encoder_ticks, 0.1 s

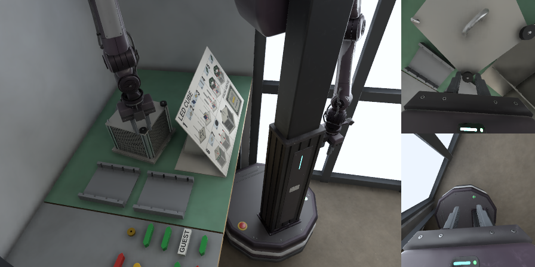R joints -2 15 -127 26 11 -15 -146, -41 -258 591, 0 0 -100, -100 0 0, 40. L joints -3 117 -91 118 4 -1 89, 58 511 988, 0 -1 -100, 0 -100 1, 33. Torso joints 940. Base. Camera -733 555 1724, 66 -21 -72, -38 -92 -8
2024,2222,598,2349,2175,1876,384,40,2011,3376,1014,3396,2096,2032,3065,33,940,0,0,2048

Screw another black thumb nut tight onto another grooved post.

2024,2222,598,2348,2175,1876,384,40,2011,3376,1014,3396,2096,2032,3065,0,940,0,0,2048
